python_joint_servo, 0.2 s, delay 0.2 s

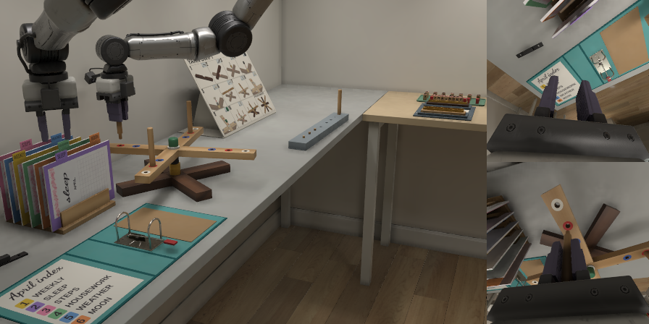R joints 34 -7 -55 65 23 -91 52, 471 84 178, 0 0 -100, 0 -100 0, 13. L joints -4 71 -26 113 59 -72 -15, 330 447 240, 0 0 -100, -73 -69 0, 30. Torso joints 752. Base. Camera -456 1215 518, 42 -85 -32, -90 -44 -2
right.servo_j([0.588, -0.119, -0.954, 1.141, 0.407, -1.594, 0.906])
right.gripper.move(0.013)
left.servo_j([-0.076, 1.232, -0.454, 1.968, 1.023, -1.253, -0.257])
left.gripper.move(0.030)
torso.move(0.752)
base.move(0.000, 0.000, 0.000)

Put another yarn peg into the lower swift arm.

right.servo_j([0.584, -0.123, -0.955, 1.117, 0.402, -1.568, 0.902])
right.gripper.move(0.000)
left.servo_j([-0.076, 1.232, -0.454, 1.967, 1.024, -1.252, -0.258])
